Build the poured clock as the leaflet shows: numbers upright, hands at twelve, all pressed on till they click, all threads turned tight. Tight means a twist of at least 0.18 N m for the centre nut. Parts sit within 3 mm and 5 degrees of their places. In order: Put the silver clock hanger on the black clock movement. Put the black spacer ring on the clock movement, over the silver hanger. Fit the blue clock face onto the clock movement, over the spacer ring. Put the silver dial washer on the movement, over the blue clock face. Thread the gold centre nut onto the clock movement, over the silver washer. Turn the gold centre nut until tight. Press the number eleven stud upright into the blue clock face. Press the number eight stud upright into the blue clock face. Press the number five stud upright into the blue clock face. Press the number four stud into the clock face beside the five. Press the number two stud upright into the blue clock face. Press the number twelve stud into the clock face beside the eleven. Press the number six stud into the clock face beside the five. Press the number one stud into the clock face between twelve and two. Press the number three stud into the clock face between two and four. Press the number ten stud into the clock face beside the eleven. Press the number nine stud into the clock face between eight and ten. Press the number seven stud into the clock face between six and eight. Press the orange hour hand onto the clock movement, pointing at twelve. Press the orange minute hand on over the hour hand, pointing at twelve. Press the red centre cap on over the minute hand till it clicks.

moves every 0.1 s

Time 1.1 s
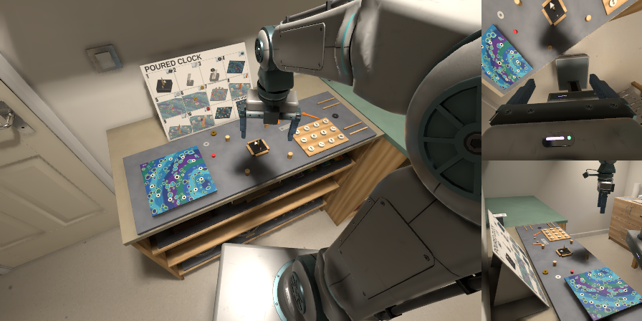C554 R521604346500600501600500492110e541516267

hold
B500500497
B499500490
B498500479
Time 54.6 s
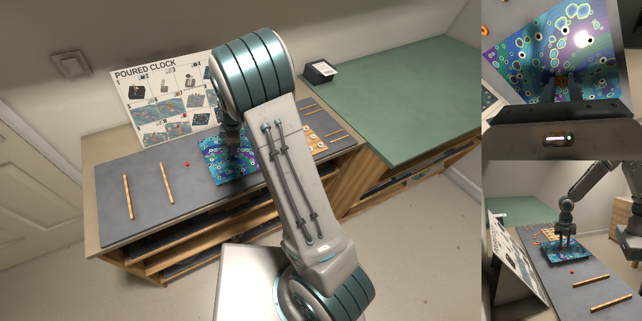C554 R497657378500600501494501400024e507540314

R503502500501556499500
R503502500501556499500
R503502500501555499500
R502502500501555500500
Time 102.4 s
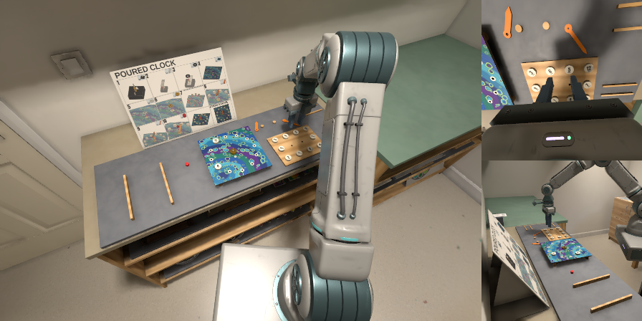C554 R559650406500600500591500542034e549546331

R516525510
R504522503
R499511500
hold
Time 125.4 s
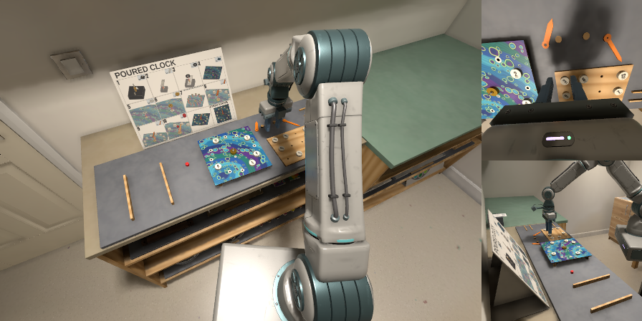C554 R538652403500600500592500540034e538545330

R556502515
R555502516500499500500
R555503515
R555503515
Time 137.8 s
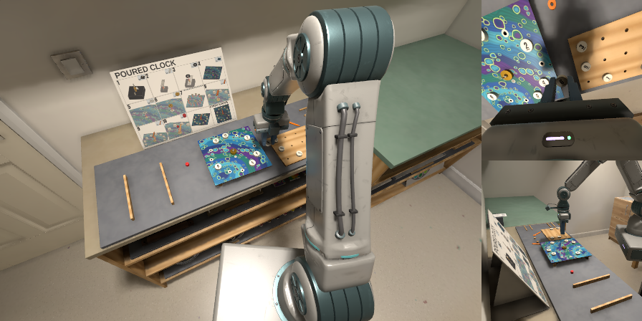C554 R527650380500600500599500516022e534534316

R464499463500512500500
R464498464499511500500
R467498467499510500500
R470499470500510500500
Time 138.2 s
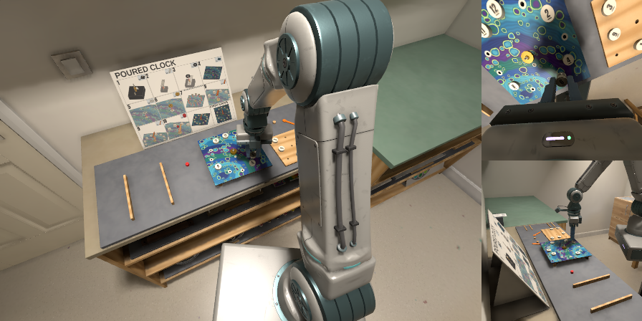C554 R513650366500600500600500500022e527529307

R476500476500508500500
R482499482500506500500
R489499488500504500500
R493499493
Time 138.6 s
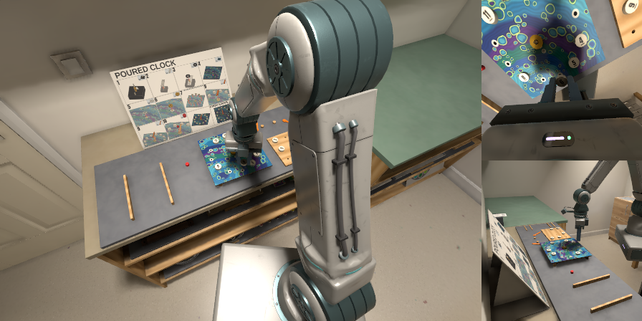C554 R506649359501600500600500492022e524527302

R497500496
hold
R500500500
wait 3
R500500500
hold
hold
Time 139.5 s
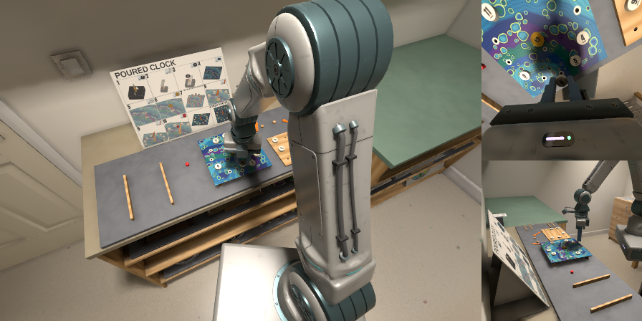C554 R505649358500600500600500492022e523527302

R500506500500502501500
R499513499501503501500
R500517499
R500516500500501500500
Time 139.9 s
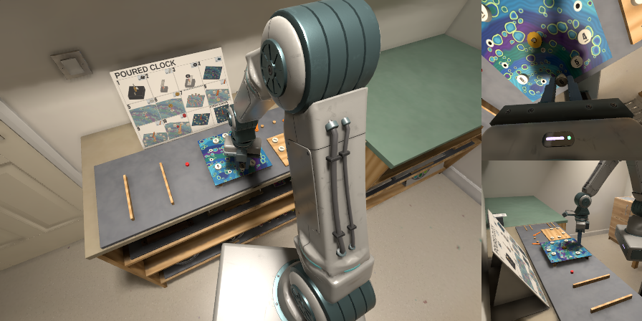C554 R505655358500600501599500490022e522528304

R500513500
R500510500
R500509499
R500509500
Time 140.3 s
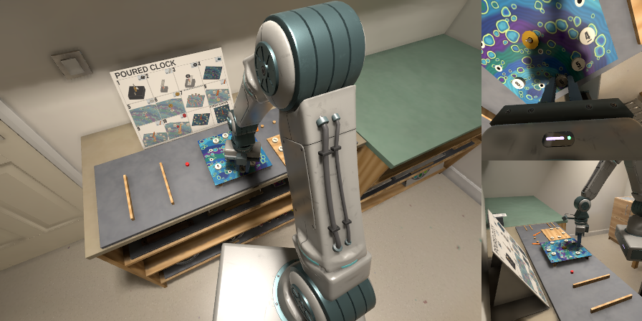C554 R505659358500600500599500489022e521531308

R500508500
R500510500
hold
R500508500
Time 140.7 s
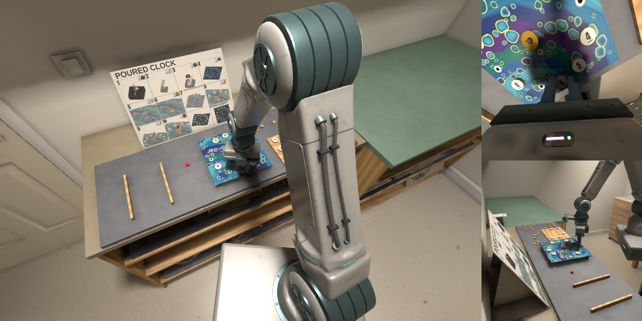C554 R505659358499600501599501489022e521531309

R500503500
R500498500
R500497500
hold
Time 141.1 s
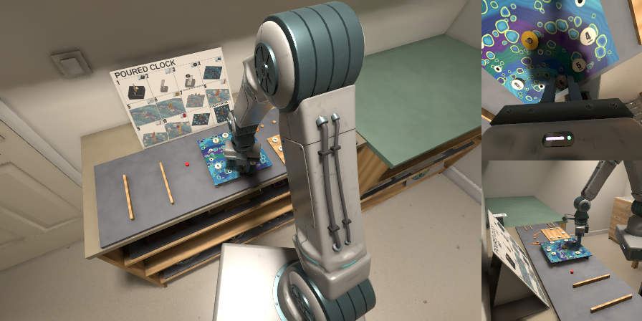C554 R505659358500600500599500489022e521531308

hold
hold
R500498500501500500510
R500498500501500500509
hold
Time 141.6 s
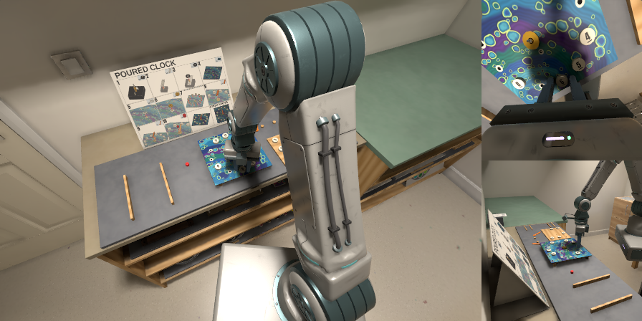C554 R505658358500600501599500489031e521530307

hold
R502494501
R505483502
R516479506500496500500
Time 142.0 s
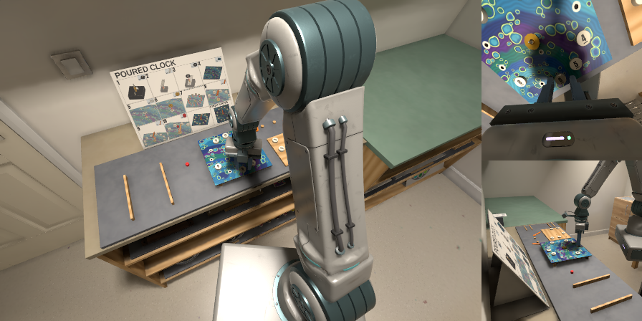C554 R506655358500600501599500489031e522529305

R532486512499491500500
R545495518499487500500
R550500521499486500500
R550502520500486500503
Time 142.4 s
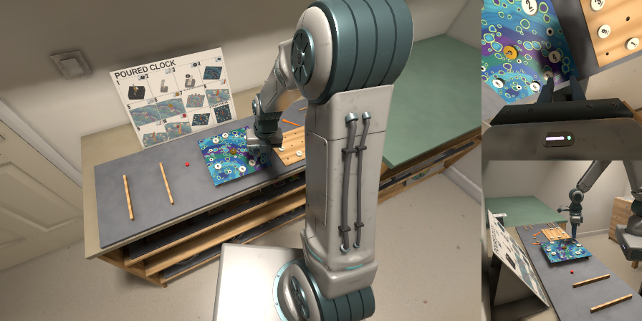C554 R524652366500600500600500508033e531528307

R549503520500487500500
R549502520500487500500
R549502519500486500500
R550502519500486500500
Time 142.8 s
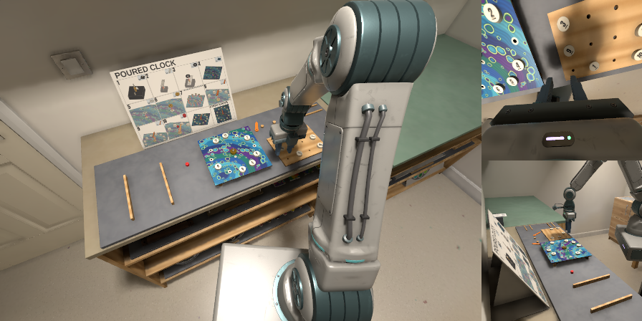C554 R545653374500600500596500527034e541531313

R549503520500486500500
R542507517500488500500
R529513512500492500500e512512514
R515513506e505509511
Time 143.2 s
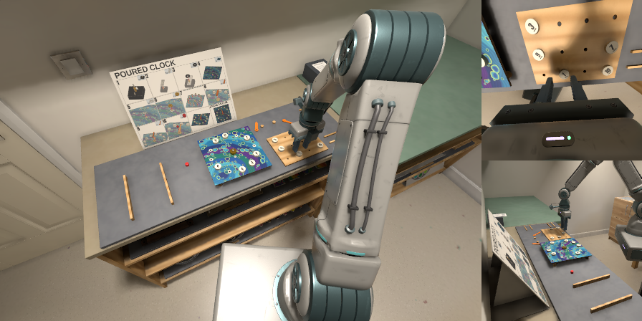C554 R560656380499600499591501541034e550535319

R505508502
hold
hold
hold
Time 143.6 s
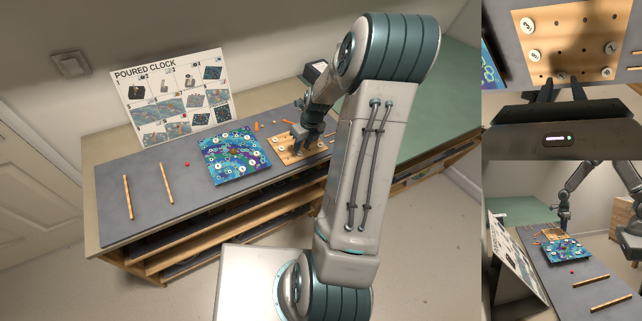C554 R561657380500600500591501541034e551537320

hold
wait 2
R500509500
R500516500
R500517500
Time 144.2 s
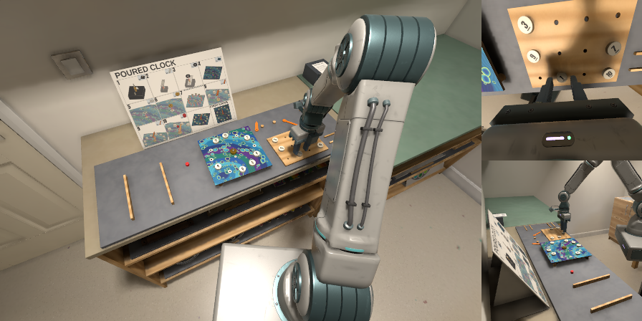C554 R561661380500600500591501541034e551538322

R500512500
hold
R500502500
hold
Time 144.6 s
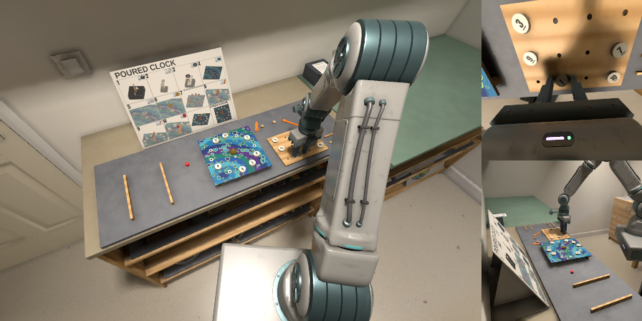C554 R561664380500600500591501541034e551540324

R500500500500499499481
hold
R500500500500500500500
hold
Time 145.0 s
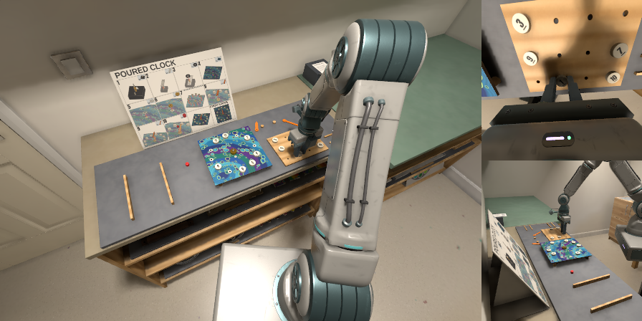C554 R561664380500600500591500541022e551540324

hold
hold
R500487500
R498475501
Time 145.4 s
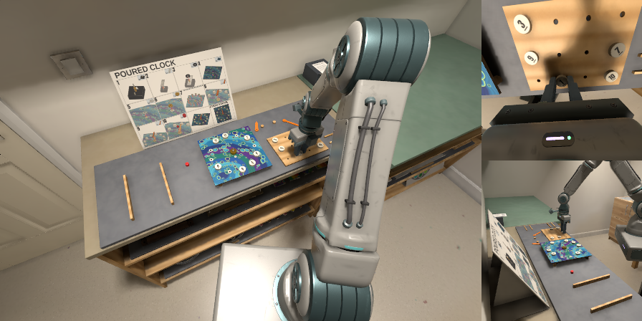C554 R561661380500600500591500541022e551539323

R488467504500503500500
R476470508500507500500
R463480512500511500500
R455492514500514500500
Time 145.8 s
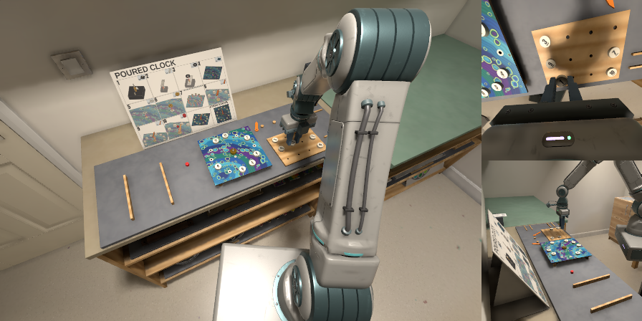C554 R549650384500600500595500530022e545534318

R451499516500515500500
R451500516500515500500
R451498516500515500500
R451498516500515500500
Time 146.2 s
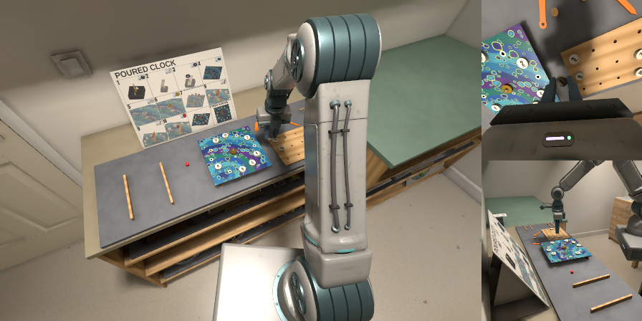C554 R532650390500600500599500512022e534538321

R450499517500515500500
R451499516500515500500
R455499515501514500500
R460499513501513500500
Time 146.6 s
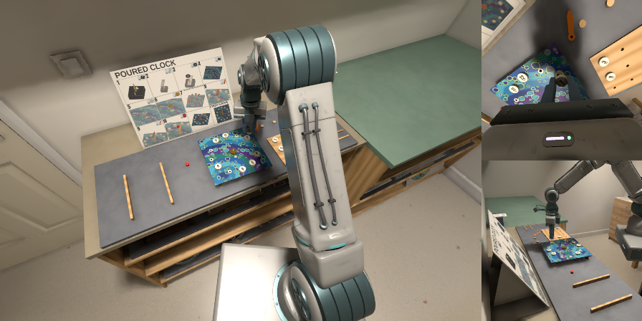C554 R510649397500600500599500488022e523543325

R467499510500510500500
R475499508500507500500
R484500505500505500500
R491500503
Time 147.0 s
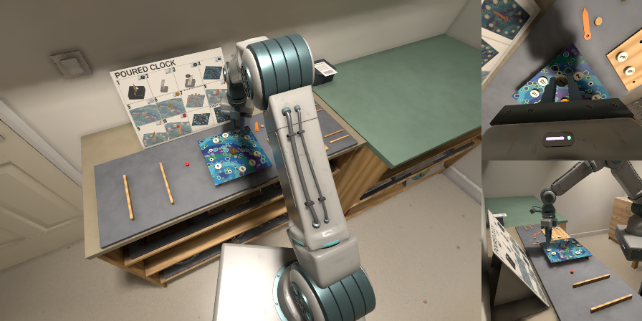C554 R501649400500600500598500478022e517547326

R495500502500502500500
hold
hold
hold
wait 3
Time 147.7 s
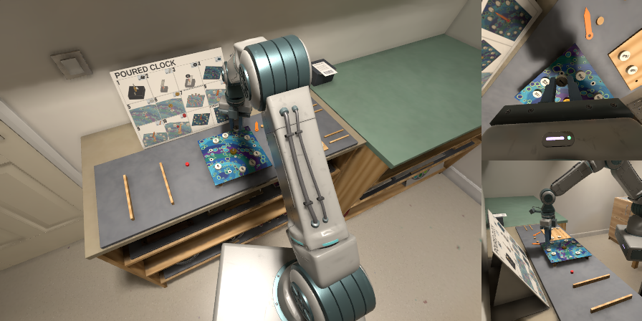C554 R500649400500600500597500477022e516547327

R501506499501502500500
R501512499501503501500
R500516499501503501500
R500515500
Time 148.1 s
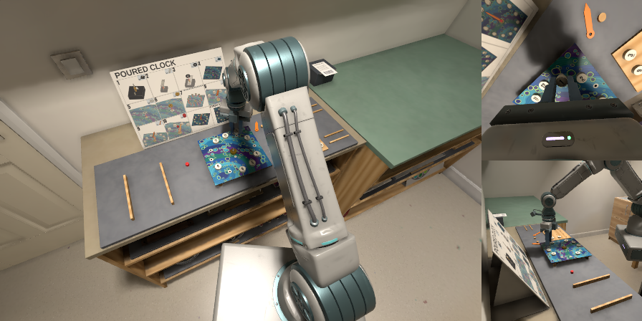C554 R500653400499600501597501474022e516548328

R500513500
R500511500
R500509500
R500509500
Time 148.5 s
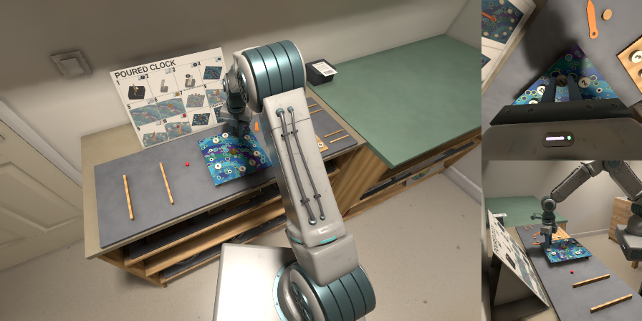C554 R500658400499600501596501474022e515550329

R500508500
R500511500
hold
R501509500499500500504
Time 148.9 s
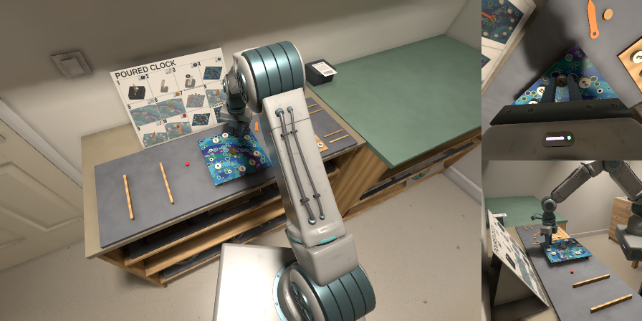C554 R500659401499600502596501474022e515551330

R501504500
R501499500
R501498500
hold
hold
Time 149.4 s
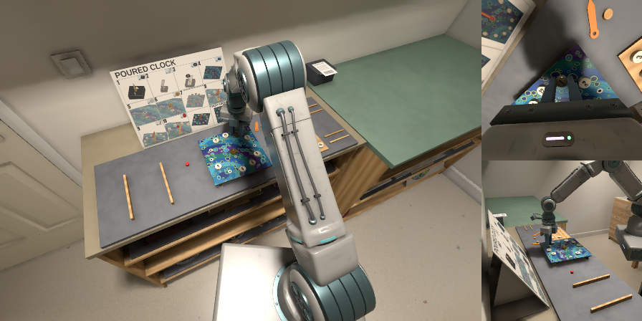C554 R500658400499600501596501473022e516551329

R501498500500500499510
R501498500500500499509
hold
hold
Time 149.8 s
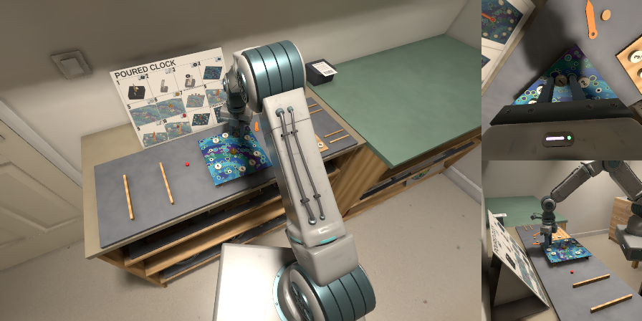C554 R500658400500600501596500473031e515550329

R501494500500499500500
R505482499500498500500
R518479498500492500500
R536487497499481500500
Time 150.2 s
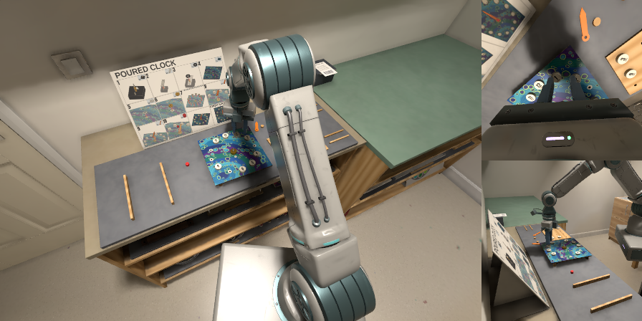C554 R505652400500600501598500482031e518547327

R550497497499474500503
R556502498500472500500
R555503497500472500500
R554504496499471500500
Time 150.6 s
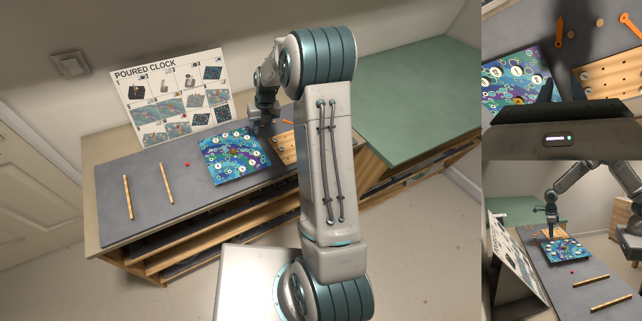C554 R527653398500600500598500521034e532544328

R547507497499476500500
R533513498500484500500
R516514499500492500500
R505508499
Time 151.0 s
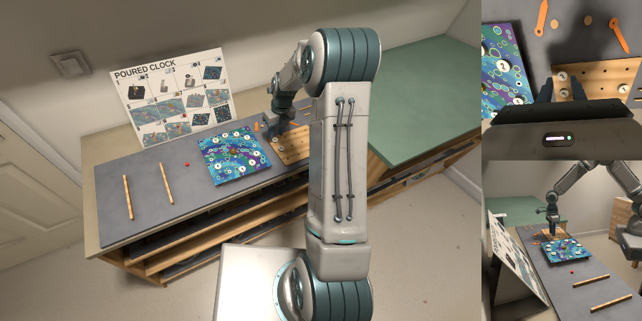C554 R539657397500600500591500541034e541544329

hold
R501500500500500500500
hold
hold
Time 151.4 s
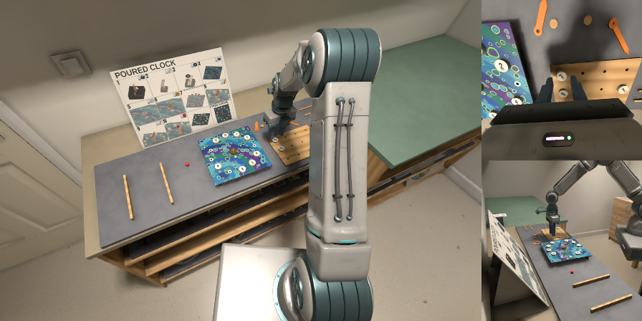C554 R539657398500600500591500541034e541545329

hold
hold
R500509500
R500517500
R500518500
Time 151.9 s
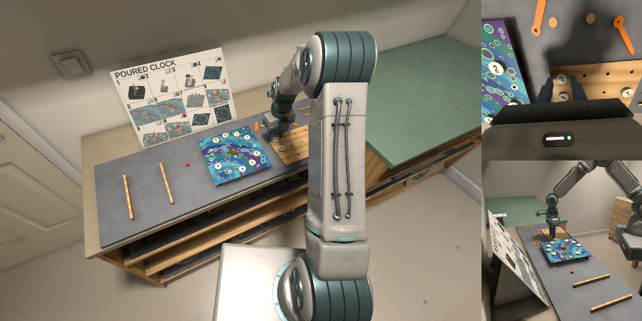C554 R539662398500600500591500541034e541546331

R500512500
hold
hold
hold
R500500500500500500481
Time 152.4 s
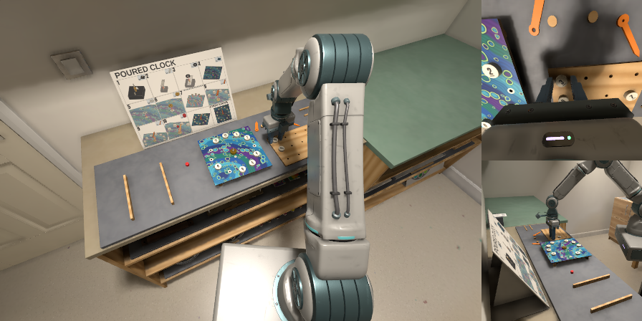C554 R539664398500600500591500541034e541548332

hold
hold
hold
hold
R500500500500500500504
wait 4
R500488500
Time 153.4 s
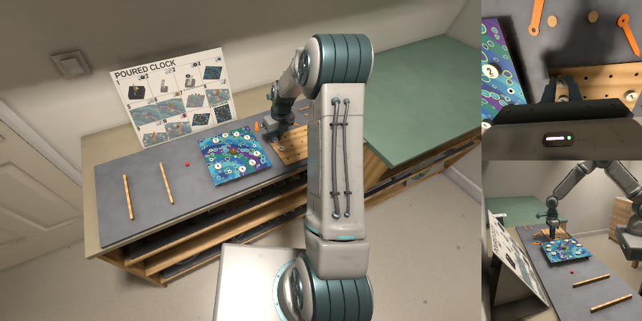C554 R539664398500600500591500541022e541548332

R499476500500501500500
R494468497500506500500
R487469493500512500500
R476478488500522500500
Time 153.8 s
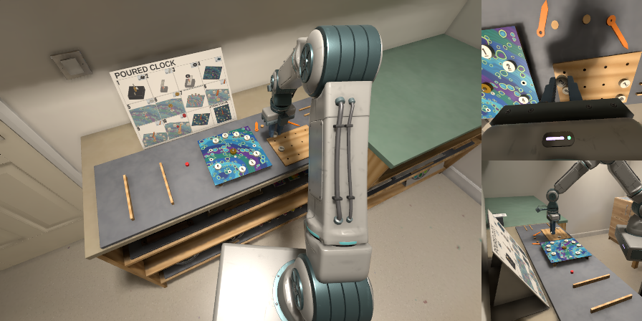C554 R536653396500600500594500533022e539542327

R468489483500530499500
R466497483500532499500
R469498485500529500500
R476498488500523500500
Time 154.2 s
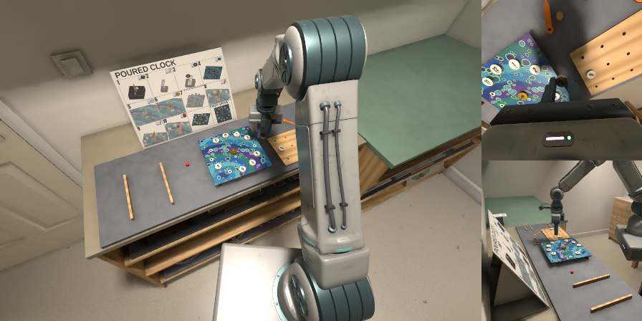C554 R524650390500600500600500492022e530538321

R482498490500517500500
R487499494500512500500
R492499496500508500500
hold
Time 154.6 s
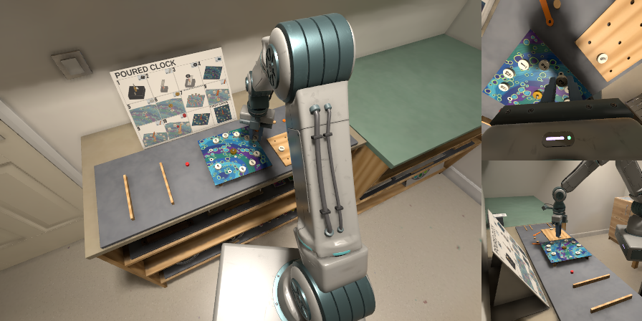C554 R517649387500600500596500473022e525537319

hold
hold
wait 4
R500507499500502500500
R500513499501504501500
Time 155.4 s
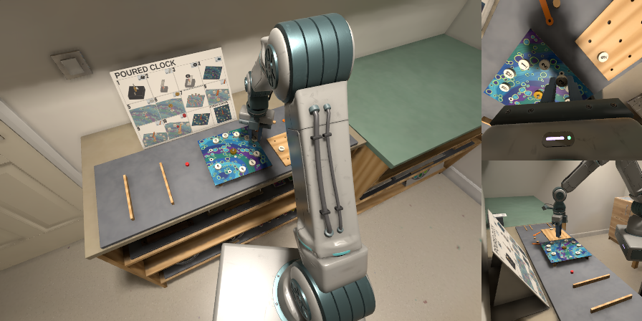C554 R517650387500600500596500471022e525537319

R500517499
R500515500
R500513500
R500511500
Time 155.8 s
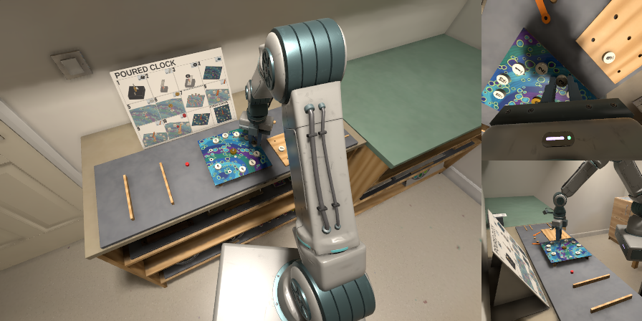C554 R517656387499600501595501469022e524540322

R500509500
R500508499
R500508500
R500511500
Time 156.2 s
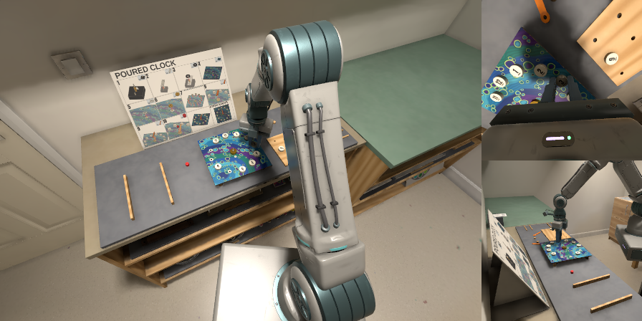C554 R517658387499600501595501469022e524541323

hold
R500509500
R500503500
R500499500
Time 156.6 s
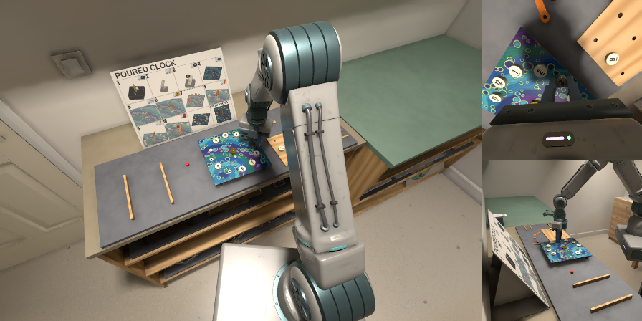C554 R517659387499600501595501469022e524541323

R500498500
R500497500
hold
hold
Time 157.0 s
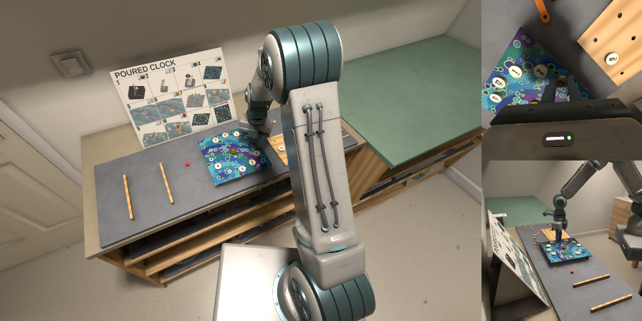C554 R517658387500600501595501469022e524541322

hold
R500499500500500500510
R500499500500500500509
R501498499
